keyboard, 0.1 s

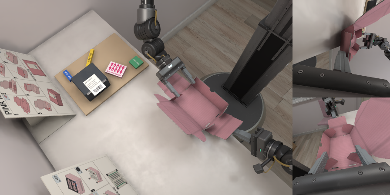R 101 797 386, 60 40 -69, -75 -2 -66, 79. L 280 811 202, -65 49 59, -22 -86 47, 0. Base. Camera 864, -7 91 40, 100 7 0

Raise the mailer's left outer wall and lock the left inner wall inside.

R> f1 w1 x12
